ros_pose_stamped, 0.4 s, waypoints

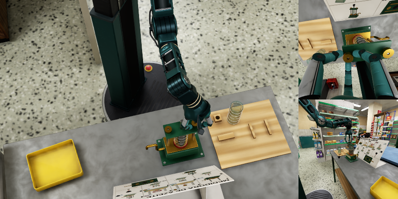R 413 -376 224, 0 0 -100, -100 -1 0, 31, tips 0 -25 152, 20 11 153, -20 12 152. Base. Camera 599 -1050 1668, -23 42 -88, 90 42 -4
pose: {position: {x: 0.4129, y: -0.3759, z: 0.2241}, orientation: {x: -0.711, y: 0.703, z: 0.000, w: 0.002}}
gripper: {position: 0.0307}
thumb: {thumb_x: 0.0000, thumb_y: -0.0247, thumb_z: 0.1522}
index: {index_x: 0.0196, index_y: 0.0113, index_z: 0.1526}
middle: {middle_x: -0.0205, middle_y: 0.0118, middle_z: 0.1522}
base: {forward: 0.0000, left: 0.0000, turn_left: 0.000}

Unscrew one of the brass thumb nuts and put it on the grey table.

pose: {position: {x: 0.4128, y: -0.3762, z: 0.2239}, orientation: {x: -0.705, y: 0.709, z: 0.000, w: 0.002}}
gripper: {position: 0.0199}
thumb: {thumb_x: 0.0000, thumb_y: -0.0201, thumb_z: 0.1504}
index: {index_x: 0.0118, index_y: 0.0063, index_z: 0.1489}
middle: {middle_x: -0.0129, middle_y: 0.0079, middle_z: 0.1494}
